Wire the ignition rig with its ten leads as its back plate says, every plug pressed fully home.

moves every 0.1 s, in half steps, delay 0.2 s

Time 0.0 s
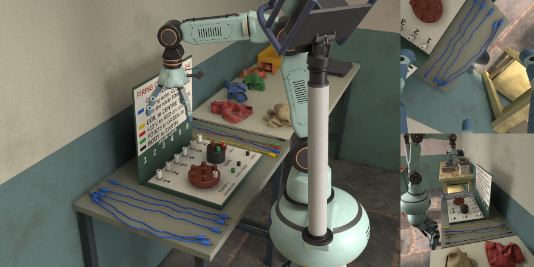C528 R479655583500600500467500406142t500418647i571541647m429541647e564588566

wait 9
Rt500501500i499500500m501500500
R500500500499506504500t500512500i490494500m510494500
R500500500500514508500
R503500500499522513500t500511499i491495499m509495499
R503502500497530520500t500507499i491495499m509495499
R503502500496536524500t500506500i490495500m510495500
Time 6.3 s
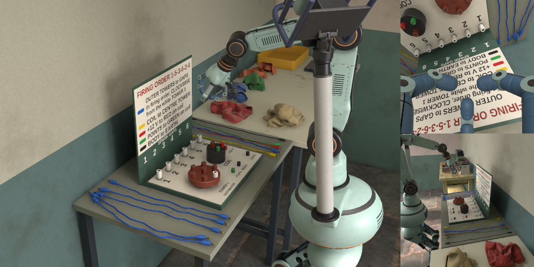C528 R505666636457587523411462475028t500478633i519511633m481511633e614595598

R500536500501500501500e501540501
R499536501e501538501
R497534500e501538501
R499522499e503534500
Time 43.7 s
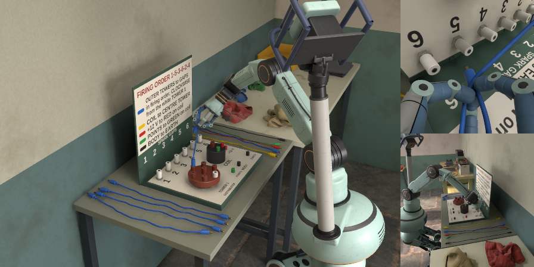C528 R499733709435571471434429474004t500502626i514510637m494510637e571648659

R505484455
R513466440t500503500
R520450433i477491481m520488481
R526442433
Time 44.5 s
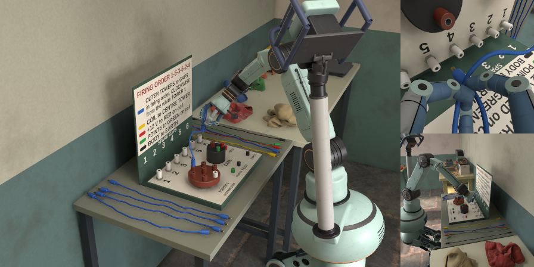C528 R506719688435571474434429474000t500501626i511501635m491503636e578629640

hold
R500500500
R500500500500498500500
hold
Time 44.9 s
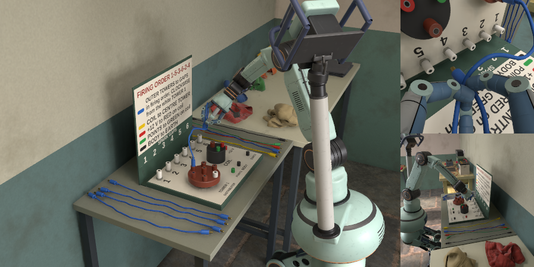C528 R507716684435571473434430474000t500501626i511501635m491503636e580625635

hold
hold
hold
hold
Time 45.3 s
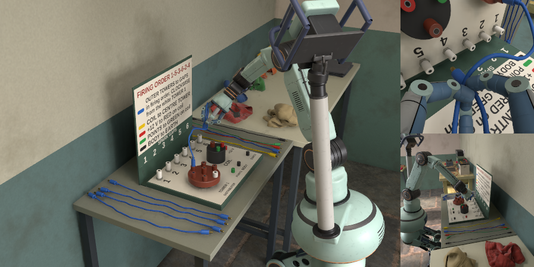C528 R507716684435571473434430474000t500501626i511501635m491503636e580626635

hold
hold
hold
hold
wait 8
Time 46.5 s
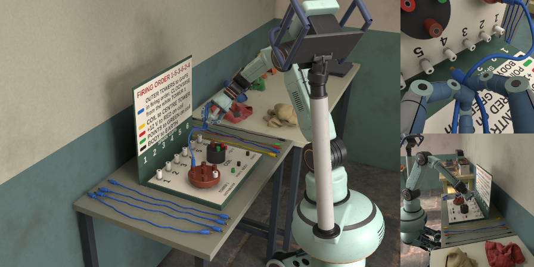C528 R507716684435571473434429474000t500501626i511501635m491502636e580626635

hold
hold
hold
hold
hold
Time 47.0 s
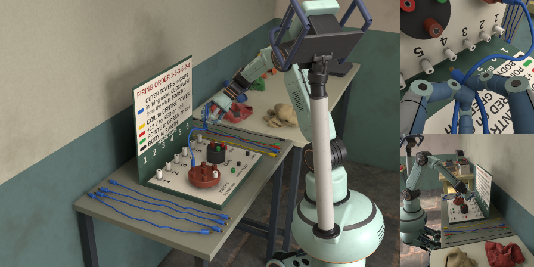C528 R507716684435571473434429474000t500501625i511501635m491502636e580626635

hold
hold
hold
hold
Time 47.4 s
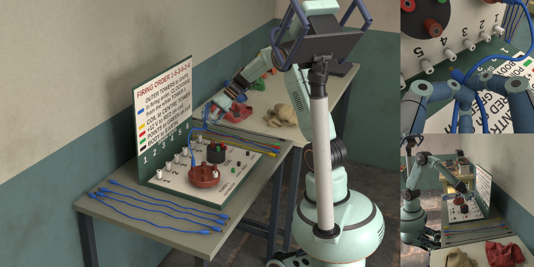C528 R507716684435571473434429474000t500501625i511501635m491502636e580626635

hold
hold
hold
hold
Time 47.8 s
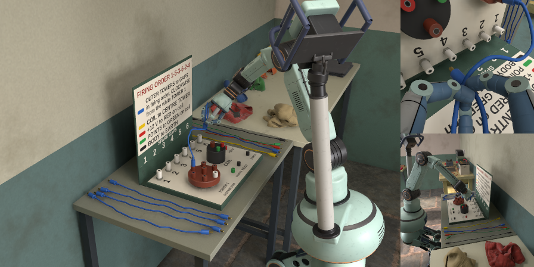C528 R507716684435571473434429474000t500501625i511501635m491502636e580626635

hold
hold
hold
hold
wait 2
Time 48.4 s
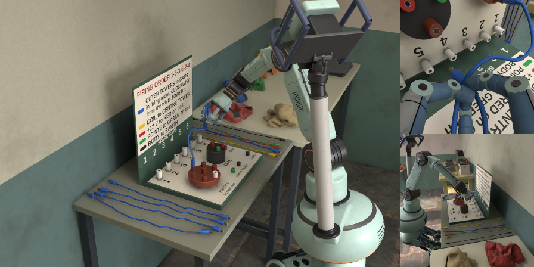C528 R507716684435571473434429474000t500501625i511501635m491502636e580626635

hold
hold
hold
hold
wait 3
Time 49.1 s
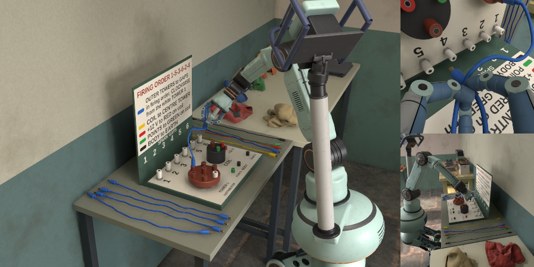C528 R507716684435571473434429474000t500501625i511501635m491502636e580626635

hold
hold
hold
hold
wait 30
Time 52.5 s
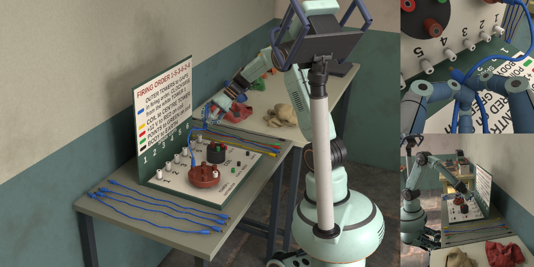C528 R507716684435571473434429474000t500501625i511501635m491502636e580626635

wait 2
R496490485500510500500
R487480465500520500500
R478466440500530500500
R472454423500540500500
R466446409500550500500
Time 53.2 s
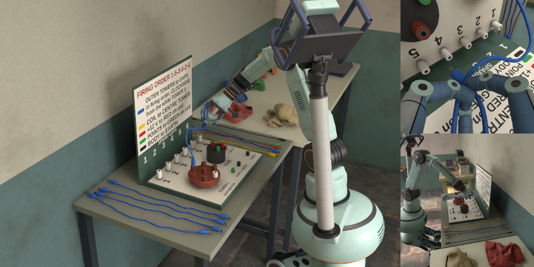C528 R505714680433571479432429480000t500501625i511501635m491502636e581623630

R466444406500552500500
R470452418500544500500
R476462435500534500500
R479468447499530499500
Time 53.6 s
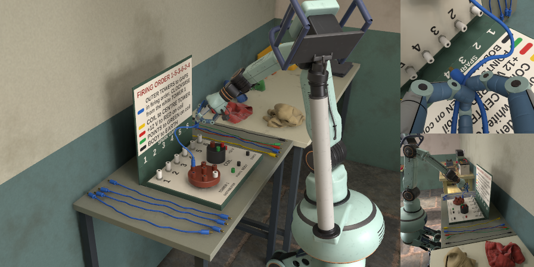C528 R498704663429571501429429503000t500501625i511501635m491502636e592613608

R481472454499528499500
R481478459500524500500
R483486466499518501500
R483490469499516501500
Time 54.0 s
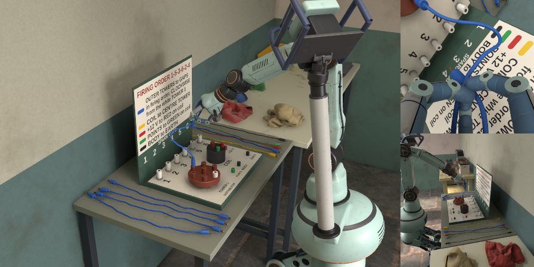C528 R493696650433571520432430521000t500501625i511501635m491502636e602611600

R483490469499516499500
R484490468499516499500
R484490471500518500500
R478496465500524500500
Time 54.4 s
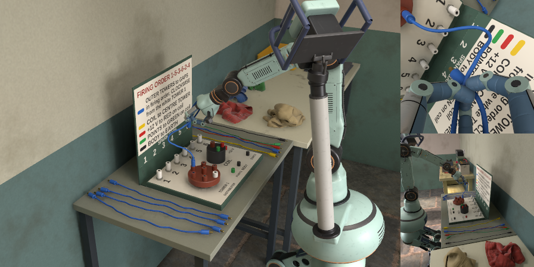C528 R490693644436571527435430529000t500501625i511501635m491502636e604611601

R467506457500530500500
R457512453499534501500
R450516448499540501500
R438528437500550500500
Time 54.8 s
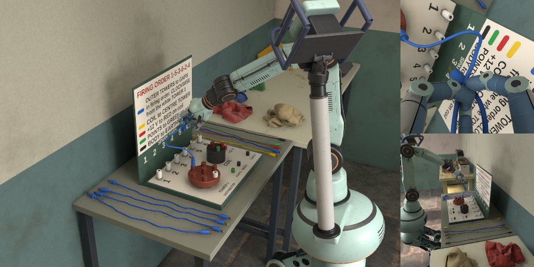C528 R484693636442571539441430541000t500501625i511501635m491502636e600611603

R428540430501556501500
R421546426501558501500
R423544428501558501500
R424544429500560500500
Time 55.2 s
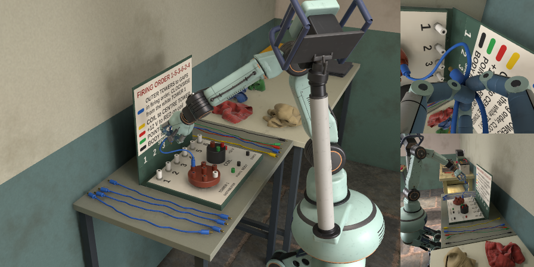C528 R471700623460571558461429559000t500501625i511501635m491502636e578617601

R427544432500556500500
R431540436501550501500
R441534446501542501500
R456526460500532500500
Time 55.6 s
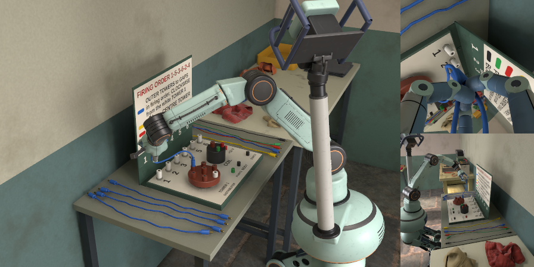C528 R455709608488571570489429570000t500501625i511501635m491502636e547637588

R471516478500520500500t500503500i478493482
R486506492
R496500499500502503500
hold
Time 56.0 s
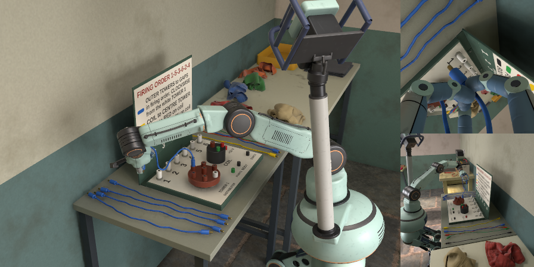C528 R448714600503571570503429571000t500502625i510500635m491501636e530662579

Ri478493482
hold
hold
Rm523491481
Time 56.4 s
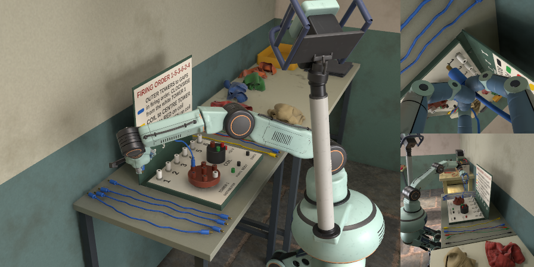C528 R447714600503571570505429571000t500502626i510500635m491501636e529663578

hold
hold
R500482500t500503499
R499462501499500501500
